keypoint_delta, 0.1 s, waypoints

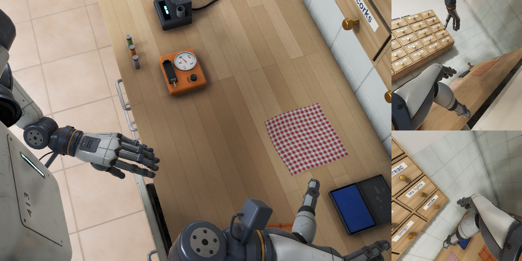R 208 575 127, 66 37 65, 69 4 -72, 96, tips 15 -12 123, 21 106 124, 4 106 125, -13 107 122, -28 104 102. L -132 899 296, 69 69 -21, -67 72 17, 96, tips 15 13 123, 21 -106 124, 3 -106 125, -13 -106 122, -27 -102 104. Camera 981, 0 91 41, 100 0 0

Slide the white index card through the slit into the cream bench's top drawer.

R500500500 L500499502500500502500501500t500500500i500500500m500500500r500500500l499497498
